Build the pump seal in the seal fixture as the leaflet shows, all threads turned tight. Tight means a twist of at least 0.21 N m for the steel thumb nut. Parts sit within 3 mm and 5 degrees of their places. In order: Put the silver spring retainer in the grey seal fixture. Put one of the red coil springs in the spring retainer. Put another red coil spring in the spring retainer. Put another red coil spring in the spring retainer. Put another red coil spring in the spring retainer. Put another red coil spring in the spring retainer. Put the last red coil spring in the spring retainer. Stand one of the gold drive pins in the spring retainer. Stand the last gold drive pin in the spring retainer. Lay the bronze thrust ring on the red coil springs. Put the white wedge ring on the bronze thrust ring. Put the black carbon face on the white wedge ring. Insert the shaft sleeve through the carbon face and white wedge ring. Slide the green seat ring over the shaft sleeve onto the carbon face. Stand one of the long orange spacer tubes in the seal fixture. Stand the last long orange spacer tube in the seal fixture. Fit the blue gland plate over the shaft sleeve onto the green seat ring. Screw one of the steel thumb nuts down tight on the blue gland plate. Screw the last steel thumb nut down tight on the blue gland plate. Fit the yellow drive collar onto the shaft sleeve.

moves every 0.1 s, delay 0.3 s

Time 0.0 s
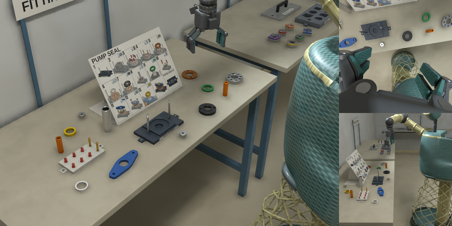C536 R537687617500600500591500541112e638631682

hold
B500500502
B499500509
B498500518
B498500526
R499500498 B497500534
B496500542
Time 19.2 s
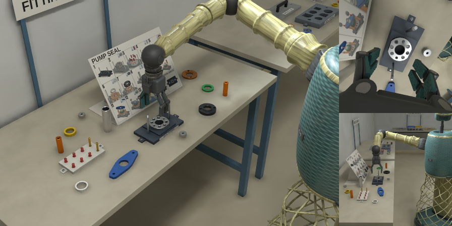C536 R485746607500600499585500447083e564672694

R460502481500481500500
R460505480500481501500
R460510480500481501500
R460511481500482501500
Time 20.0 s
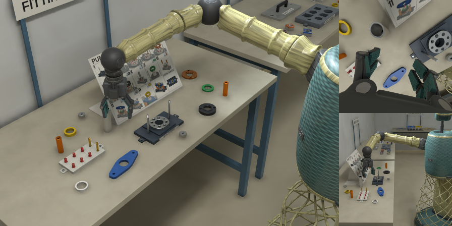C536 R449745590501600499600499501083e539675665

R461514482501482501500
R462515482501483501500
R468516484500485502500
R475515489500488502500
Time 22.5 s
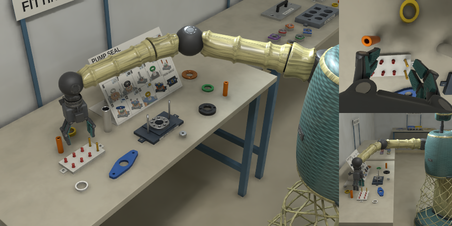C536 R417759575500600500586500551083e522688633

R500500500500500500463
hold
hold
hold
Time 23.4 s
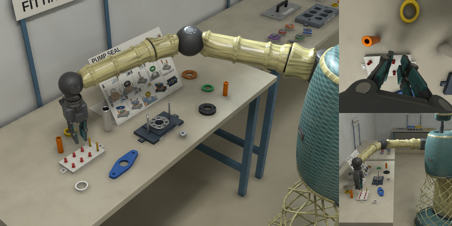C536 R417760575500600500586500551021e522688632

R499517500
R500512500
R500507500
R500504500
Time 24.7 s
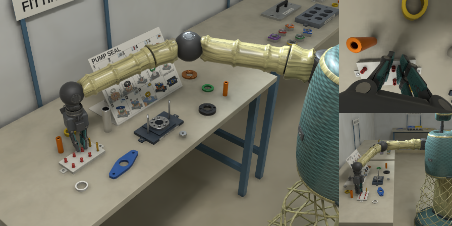C536 R417769575500600500587500550010e522693631

hold
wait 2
R500493500
R501485500
R506474502500499500500
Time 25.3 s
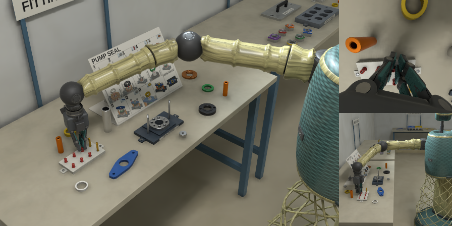C536 R417769576500600500587500550009e522693631

R512465505500498500500
R523462509500497500500
R534466514500496500500e518479542
R541472518500495499500e523485548
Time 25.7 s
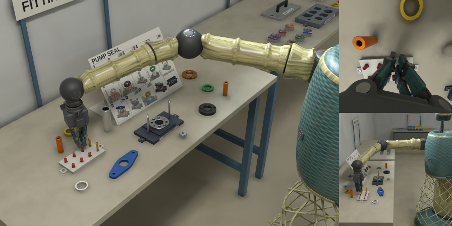C536 R418764576500600500586500551009e522690633

R544477519499494499500e525484547
R546482519499494499500e527486546
R547484520500494499500e527490543
R548486521500493499500
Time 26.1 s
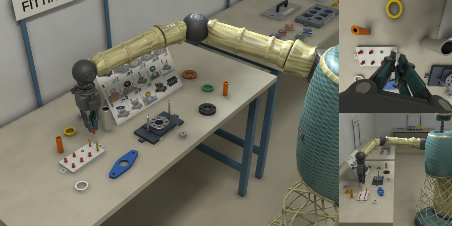C536 R431749582499600500583500556009e530680650

R548489521500494498500
R549491521500494498500
R549494520500493499500
R549498520500494499500
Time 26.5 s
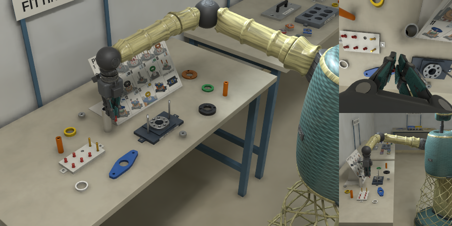C536 R454741592499600500577501564009e546674675

R549503521500494498500
R547511520500494498500e532511532
R542520518500494499500
R532529514500496499500
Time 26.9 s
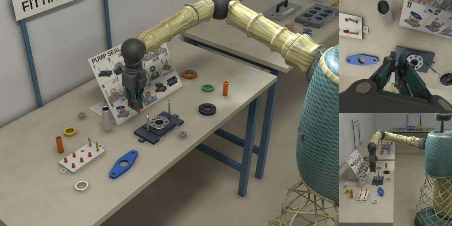C536 R473739600499600500571501570009e557673687

R523534509500497499500
R513533504
R506528501
R502518501
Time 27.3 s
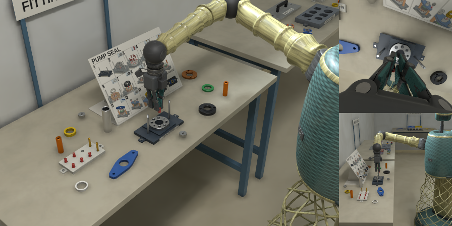C536 R492749609500600499565500576009e570680700

R501511500
R500505500
R500501499
hold
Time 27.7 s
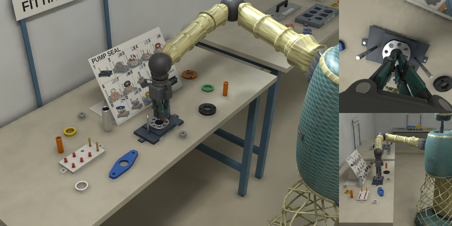C536 R495759610501600500564500577009e571682701

hold
hold
hold
hold
hold
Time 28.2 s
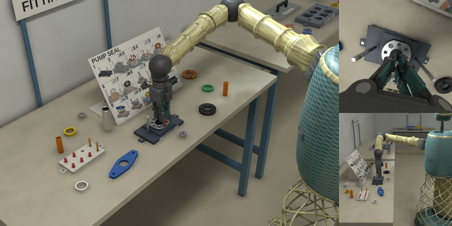C536 R495760610501600500564500577009e570683701

hold
R500500500
R499502500499499499500
R499504500499499498500
R500504499
R500504499
R500504499
R501505499
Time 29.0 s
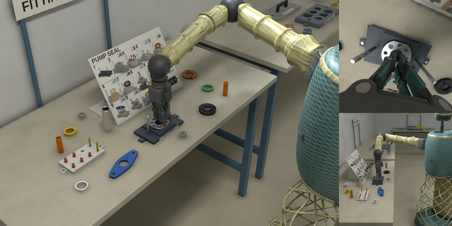C536 R494761610502600499563500577009e570683701

R501505499
R500505500
R500504500
R500503499
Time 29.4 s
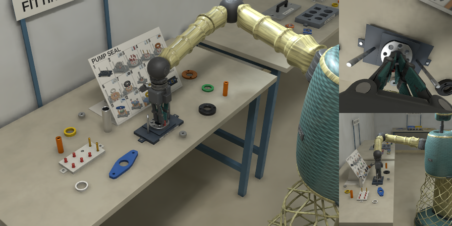C536 R495763610502600499563500577009e570684701

hold
R501500500
hold
hold
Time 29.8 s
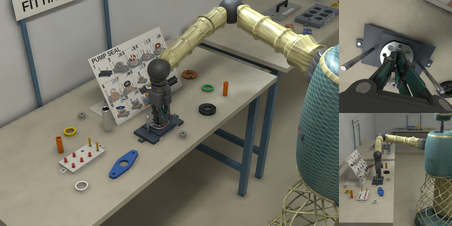C536 R494765610502600499563500577009e569685700

R500500499501500500506
hold
R500500500500500500500
hold
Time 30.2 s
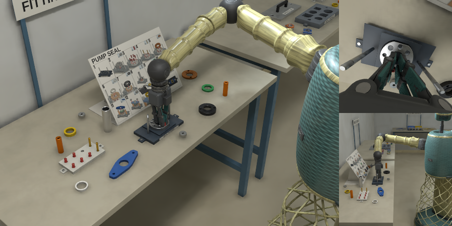C536 R495765610502600499563500577009e569685700

hold
hold
hold
hold
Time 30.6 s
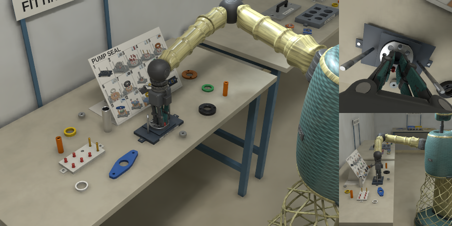C536 R495765610502600499563499577016e569685701

R500501499e500505501
Re500505501
hold
hold
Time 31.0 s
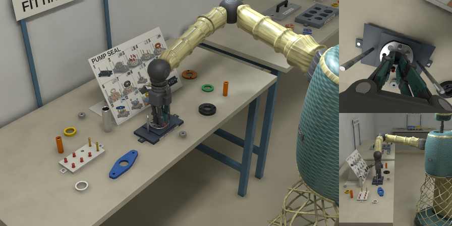C536 R495765610502600499563499577015e569685701

R500495499
R500487499
R498474498
R496464497
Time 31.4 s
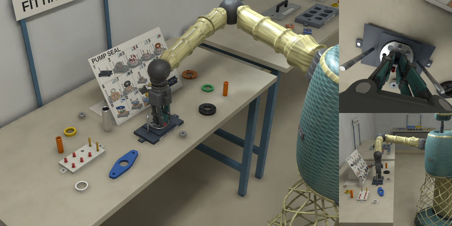C536 R495765610502600499563499577016e569685701

R490459493
R483459489
R473467483
R466477479e473491475
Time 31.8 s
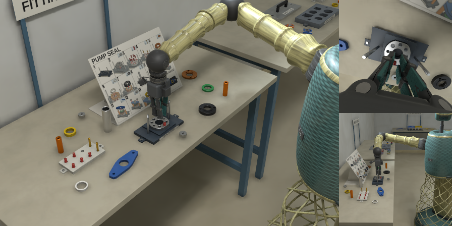C536 R493753609502600499563500577016e570681700

R460488475
R458497474500500501500
R457505474
R457510474
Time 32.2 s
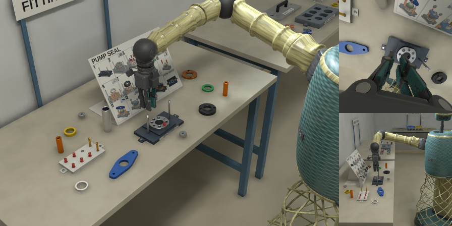C536 R478740600503600499563499577016e558675689

R458514475
R458516475501500502500
R459518475e473511463
R459518475e474515462
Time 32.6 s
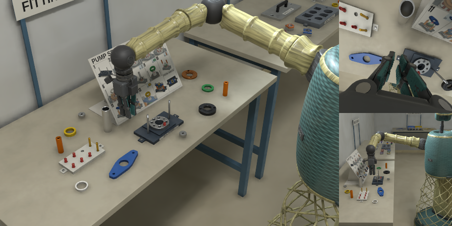C536 R459743589503600499563499577016e544675672

R460520476
R460520477
R463520478500500502500
R468520480
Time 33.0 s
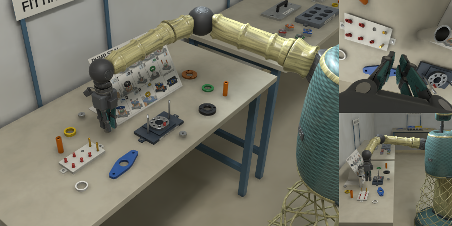C536 R441751578502600500563499577016e532681654

R475519486
R482517490
R490514495
R496509498
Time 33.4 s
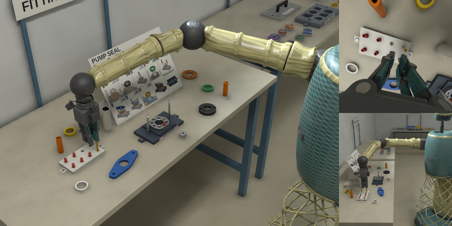C536 R428758569501600499563500577016e525685641

R498505500
hold
hold
hold
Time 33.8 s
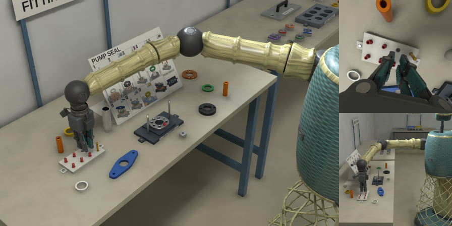C536 R424763567501600500563500577016e523690634

hold
hold
R501500500500500500506
hold
hold
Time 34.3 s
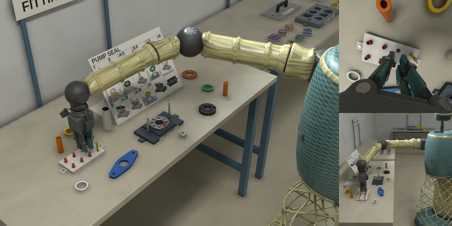C536 R424764567500600500563500577016e523690634

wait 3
R500503500
R500508500
R500511499501501500500
R500510499
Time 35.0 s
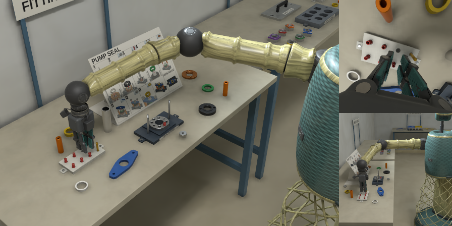C536 R424764567500600500563500577022e523690634

R501507499
R501505500500500501500
hold
hold
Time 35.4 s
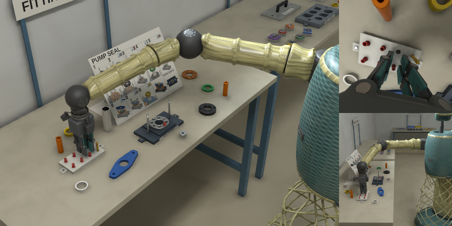C536 R424768567500600500564500577022e522692633

hold
hold
hold
R500499500
hold
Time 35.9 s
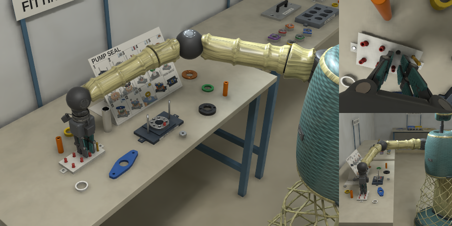C536 R424769567500600500564500577022e522692634

hold
hold
R500499500500500500487
hold
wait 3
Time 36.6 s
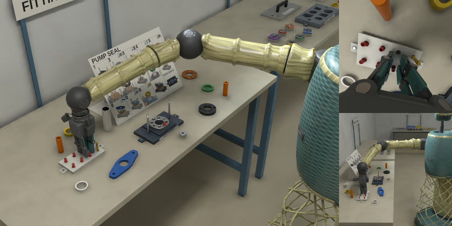C536 R424769567500600500564500577011e522692634

hold
R500493499
R501485500
R506474503
R513467508500501500500
R523466515500503499500
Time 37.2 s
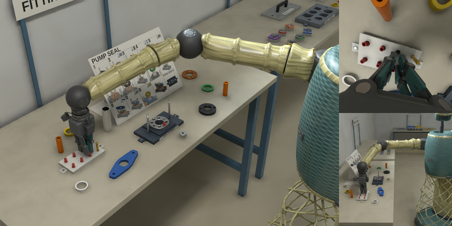C536 R424767567500600500564500577010e522691634

R533469521500504499500
R539476526500505499500
R542480528499505499500
R544484529499505499500
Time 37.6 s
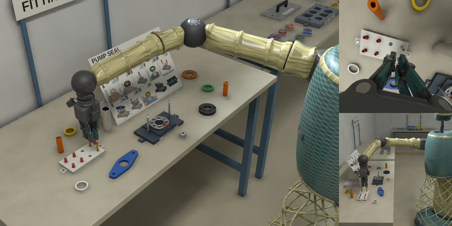C536 R431753572500600500566500575010e526683642

R544487529500505499500
R544488529500506499500e530496543
R545488529500506499500
R545489529500505498500
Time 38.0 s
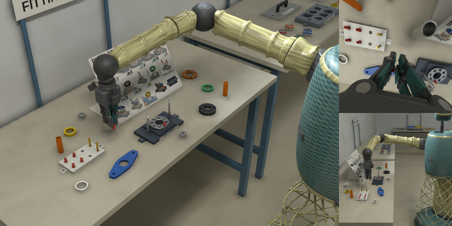C536 R450745585499600500572501570010e537676663

R545492529500505498500
R545496529500506499500
R546500530500506499500
R544508529500505498500
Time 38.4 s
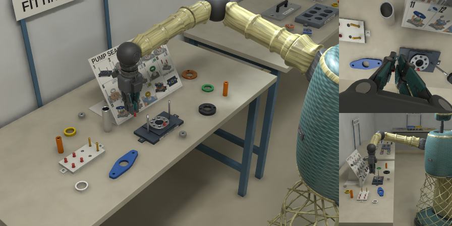C536 R472740599499600500578501563010e555673686

R540517526500505498500
R531527520500504499500e527517523
R523533515500503499500e518520516
R513533508
